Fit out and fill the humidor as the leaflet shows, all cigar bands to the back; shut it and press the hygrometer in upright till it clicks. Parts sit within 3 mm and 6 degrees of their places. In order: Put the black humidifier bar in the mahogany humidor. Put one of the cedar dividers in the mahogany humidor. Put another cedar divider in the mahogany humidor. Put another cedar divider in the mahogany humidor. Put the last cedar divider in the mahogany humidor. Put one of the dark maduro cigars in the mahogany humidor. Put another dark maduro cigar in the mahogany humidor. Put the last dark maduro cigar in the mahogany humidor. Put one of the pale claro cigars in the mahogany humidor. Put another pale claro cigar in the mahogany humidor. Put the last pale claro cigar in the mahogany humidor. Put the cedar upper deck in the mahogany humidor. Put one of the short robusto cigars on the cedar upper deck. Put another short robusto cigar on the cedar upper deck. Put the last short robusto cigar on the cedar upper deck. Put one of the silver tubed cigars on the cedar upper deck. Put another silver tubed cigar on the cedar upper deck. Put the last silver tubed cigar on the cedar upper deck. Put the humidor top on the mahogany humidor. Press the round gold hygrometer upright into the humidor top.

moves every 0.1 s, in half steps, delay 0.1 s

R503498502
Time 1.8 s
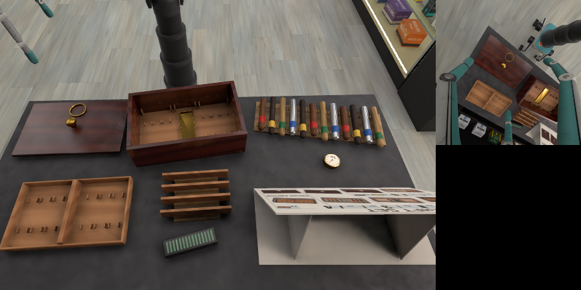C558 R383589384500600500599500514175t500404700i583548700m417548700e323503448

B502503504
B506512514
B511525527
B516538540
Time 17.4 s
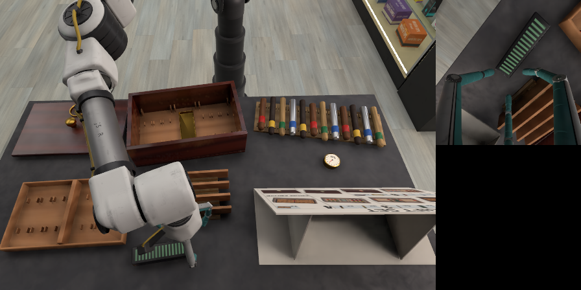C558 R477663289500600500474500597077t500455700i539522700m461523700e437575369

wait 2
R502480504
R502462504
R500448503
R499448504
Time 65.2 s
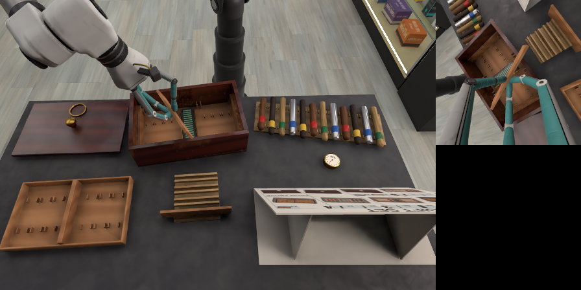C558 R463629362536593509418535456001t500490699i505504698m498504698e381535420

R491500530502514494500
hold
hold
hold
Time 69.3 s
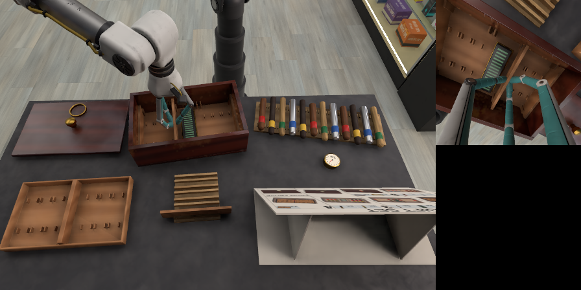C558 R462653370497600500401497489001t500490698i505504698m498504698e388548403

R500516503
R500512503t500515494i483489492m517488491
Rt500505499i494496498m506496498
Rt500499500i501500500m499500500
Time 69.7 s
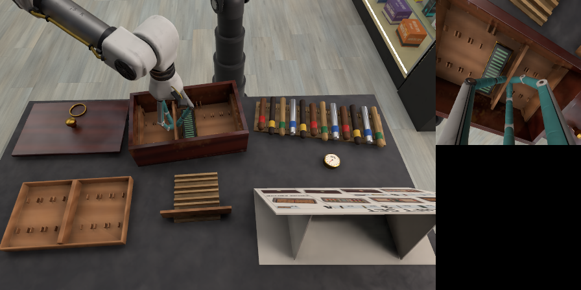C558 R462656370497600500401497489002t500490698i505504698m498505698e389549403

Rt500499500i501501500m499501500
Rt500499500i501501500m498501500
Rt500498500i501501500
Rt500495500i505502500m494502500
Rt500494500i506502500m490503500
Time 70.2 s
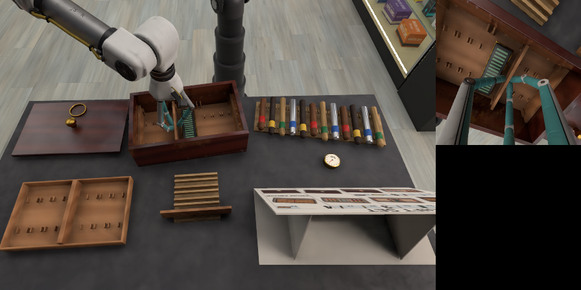C558 R462656370497600500401497489010t500486699i508507699m494507699e389550403

Rt500496500m491502500
Rt500500501i503501500
Ri502500501
hold
hold
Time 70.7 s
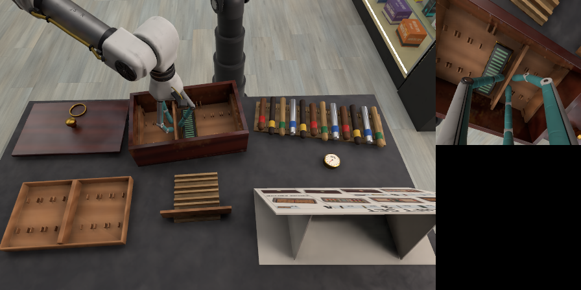C558 R462656370497600500401497489021t500483700i515508700m485509699e389550403

hold
R500480503
R500458503500498500500
R502424501500484500500
R503402500500468500500t500499500i501501500m499500501
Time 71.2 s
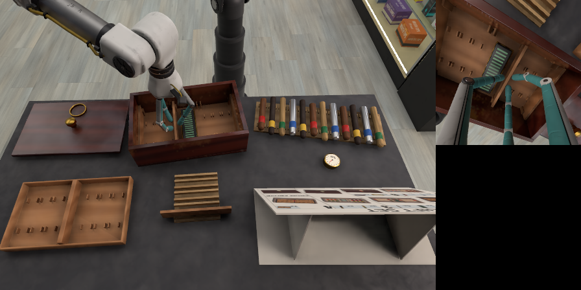C558 R461653370497600500401497488021t500483700i515508700m485509699e388549403

R508392481500450500500
R513402460501438498500t500498500i502501500
R523432428503430500500m499501500
R530466404503428500500t500498500i501501500
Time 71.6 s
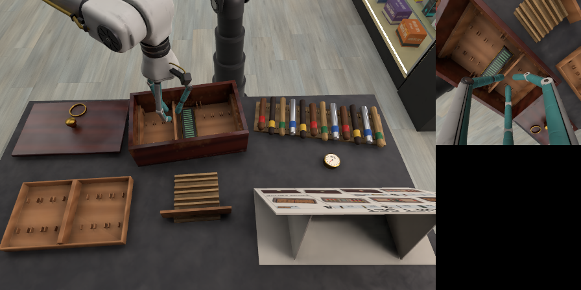C558 R463636366498600499408498461024t500482700i516509700m484509700e387545406

R536496386503430500500
R537510377500434500500i501501500m499501500
R536516374500436500500e562570431
R538516375498436499500
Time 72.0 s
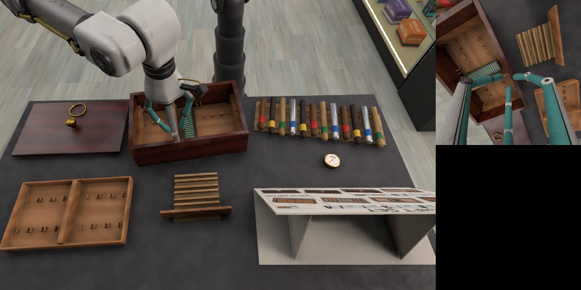C558 R468635346499600500431499428027t500480700i517510700m483510700e394556396

R538516375498436499500
R538518375498436499500t500499500m499500500
R538518375500436500500
R537520377499436502500
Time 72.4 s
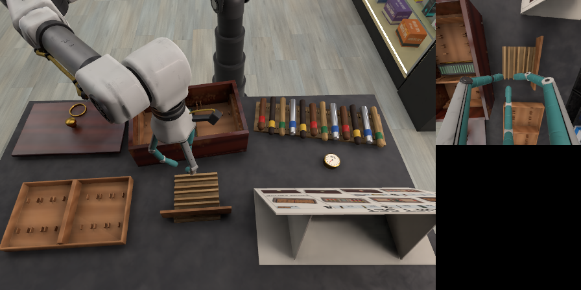C558 R474638325500600501461501408028t500480700i518510700m482510700e406566385

R533528386497438500500
R530538401497442500500
R519546435497456500500
R510546468497470500500
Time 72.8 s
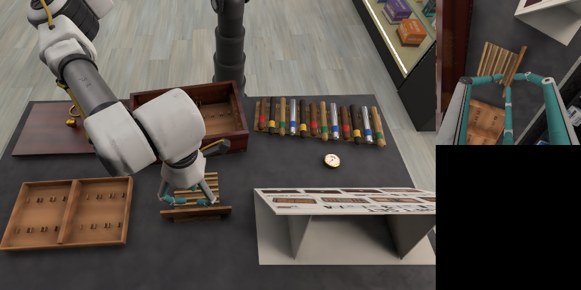C558 R480645304499600502498502400028t500479700i518510700m482510700e425573373

R501532491497484500500
hold
hold
hold
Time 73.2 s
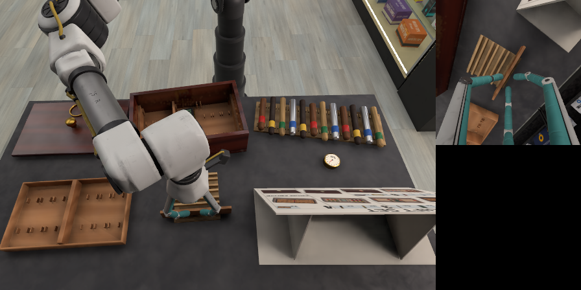C558 R481649303499600501505501400028t500479700i518510700m482510700e426575373

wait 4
R501496506
hold
hold
hold
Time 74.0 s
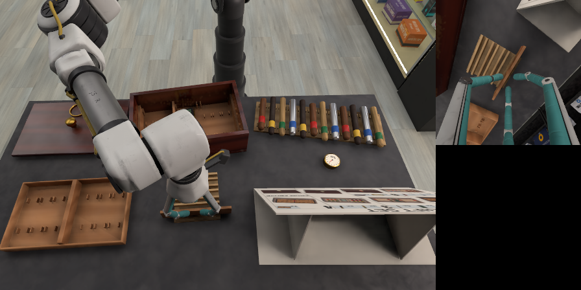C558 R481649303499600500505500400028t500479700i518510700m482510700e426575373

hold
R500502503
R500508503498500499500
R502518501
R500526500
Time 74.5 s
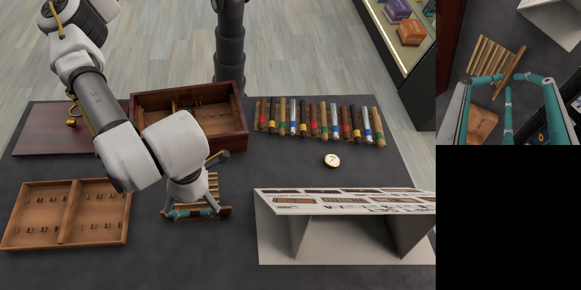C558 R481651303499600500505500400028t500479700i518510700m482510700e425575374

R500532500
R500532503
R500524503
R500514503
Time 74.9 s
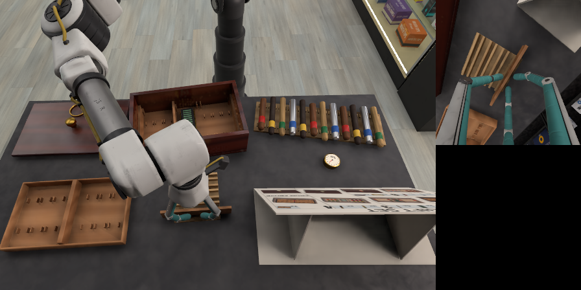C558 R481656303500600500505500400028t500479700i518510700m482510700e426577374

hold
hold
hold
Rt500506500i495497500m505497500
hold
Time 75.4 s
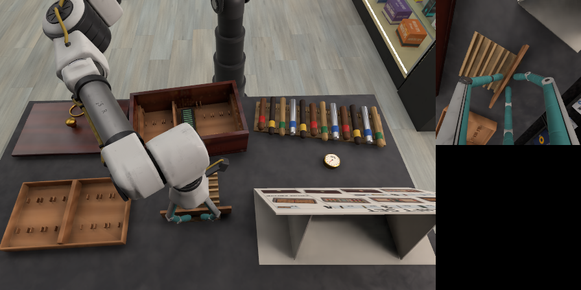C558 R481657303500600500505500400026t500480700i517510700m483510700e426577374

Rt500506500i495497500m505497500
Rt500506500i495497500m506497500
Rt500506500i495497500m505497500
Rt500506500i495497500m505497500
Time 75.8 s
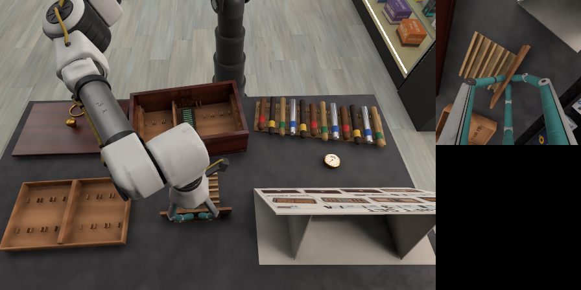C558 R481657303500600500505500400012t500488700i511506700m489507700e426577374

Rt500501499i499499499m506496499
Rm506496499
Rm506495499
Rt500511497i490494497m509494496
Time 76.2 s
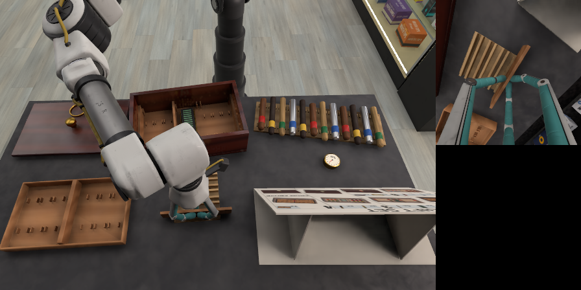C558 R481657303500600500505500400008t500487700i509506699m494505700e426577374

Rt500519494i481489492m517489491
Rt500525490i474485487m524484485
Ri477484488
Rt500522491i477485488
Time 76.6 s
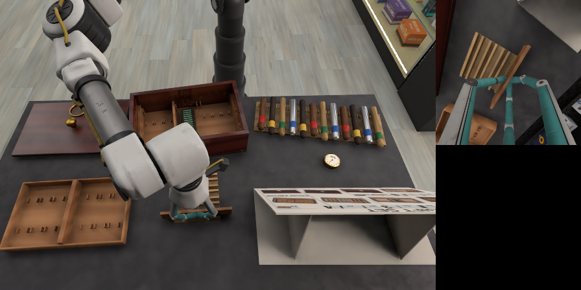C558 R481657303500600500505500400002t500491699i505505698m497505699e426577374

Rm521483487
hold
R500494503
R500480503
R500458503501502498500
R500428503504512498500
R499402504508526496500
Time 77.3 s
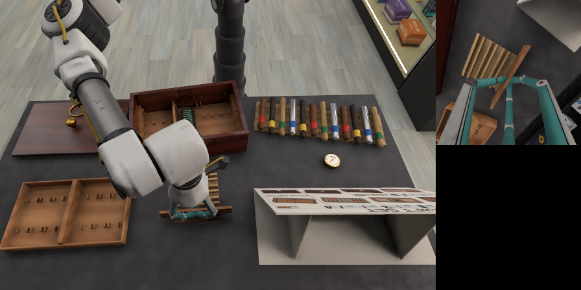C558 R481654303500600500505500400002t500491699i505505698m497505699e426577374

R499384509513542495500
R500378522516552494500
R499394550518558491500
R499420582518562491500
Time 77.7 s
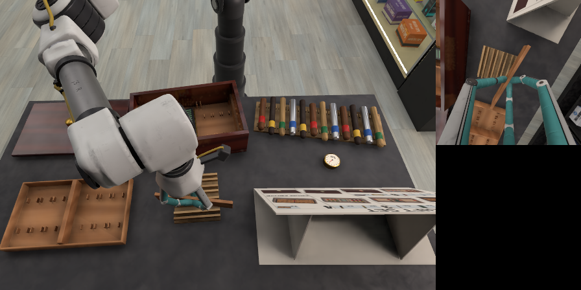C558 R481636305504600507481507402002t500491699i505505698m497505699e426571373

R495454609518560488500
R495478626515556489500
R496494631515552489500
R498500635514552488500
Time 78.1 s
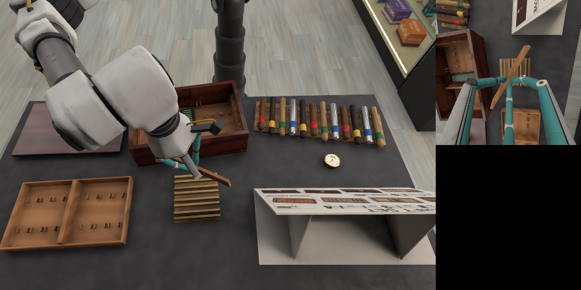C558 R481628322514598512450518415002t500491699i505505698m497505699e414569379

R498500635513550485500
R497500637511550484500
R497500637510550482500
R497502637510550482500
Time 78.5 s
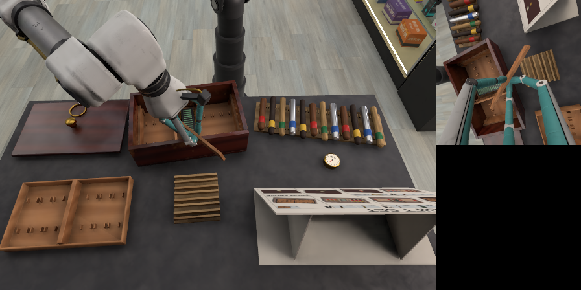C558 R481628344525596513430527434002t500491699i504505698m497505699e398560392

R498502635508550481500e438370603
R499502628507548483500
R500500605506540485500
R501500579505528489500
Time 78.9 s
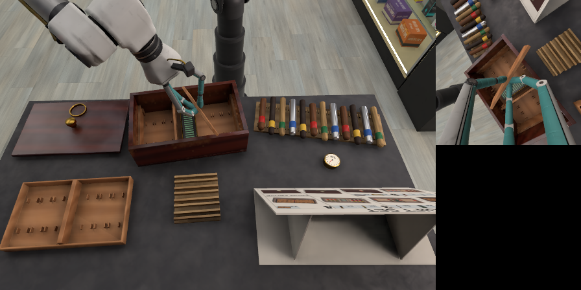C558 R481629365536593508417536457002t500491699i504505698m497505699e386540409

R502500546505516493500
hold
hold
R500498503
